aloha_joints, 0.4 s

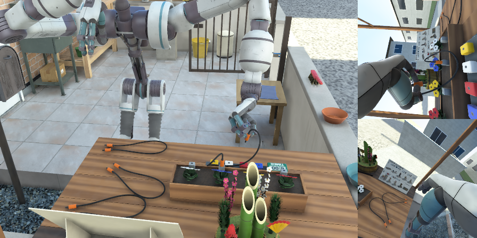R joints 120 21 -63 112 70 -114 81, 597 69 567, 1 0 -100, 100 0 1, 119, tips 21 -14 152, 30 130 154, 6 130 155. L joints 2 120 -40 113 108 51 -55, 589 651 218, 74 42 -52, -63 71 -32, 1, tips 25 -41 133, 28 -69 135, 9 -55 78. Torso joints 498. Camera 1709 598 926, -85 -17 -50, -19 98 -2
[0.040, 2.088, -0.700, 1.972, 1.883, 0.885, -0.958, 0.01, 0.025, -0.041, 0.133, 0.028, -0.069, 0.135, 0.009, -0.055, 0.078, 2.092, 0.361, -1.096, 1.956, 1.222, -1.985, 1.408, 1.00, 0.021, -0.014, 0.152, 0.030, 0.130, 0.154, 0.006, 0.130, 0.155, 0.498]

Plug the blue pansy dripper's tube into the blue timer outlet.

[-0.117, 1.986, -0.594, 1.910, 2.153, 0.869, -1.360, 0.00, 0.026, -0.053, 0.128, 0.030, -0.058, 0.129, 0.009, -0.055, 0.079, 2.096, 0.361, -1.094, 1.956, 1.224, -1.987, 1.408, 1.00, 0.021, -0.014, 0.152, 0.030, 0.130, 0.154, 0.006, 0.130, 0.155, 0.497]
